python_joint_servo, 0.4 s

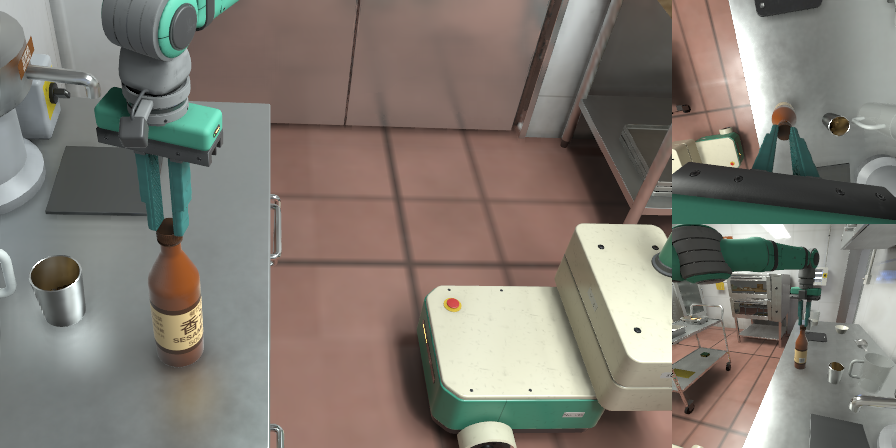R joints -15 100 -96 46 101 -92 169, 680 473 263, 0 1 -100, 96 -29 0, 21. Camera 572 1149 911, -10 -72 -69, -99 6 8
arm.servo_j([-0.270, 1.741, -1.672, 0.808, 1.765, -1.611, 2.942])
arm.gripper.move(0.021)

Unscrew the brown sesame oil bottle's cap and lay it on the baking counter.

arm.servo_j([-0.268, 1.698, -1.655, 0.813, 1.725, -1.600, 2.622])
